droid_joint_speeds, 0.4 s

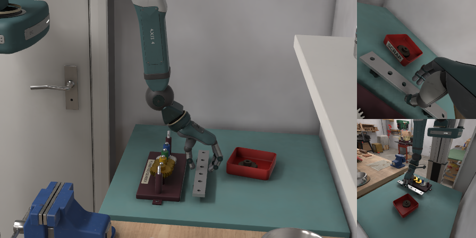R joints -2 77 96 -32 3, 595 35 46, 3 3 -100, 100 -1 3, 36, tips 15 21 124, 21 72 126, 4 72 125. Torso joints 936. Camera 639 -1455 775, -7 93 -37, 100 9 3

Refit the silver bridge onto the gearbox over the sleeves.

[0.00, 0.10, -0.09, 0.00, 0.00, 0.85, 0.000, 0.013, -0.001, 0.000, -0.015, 0.000, -0.001, -0.007, -0.001, 0.000]
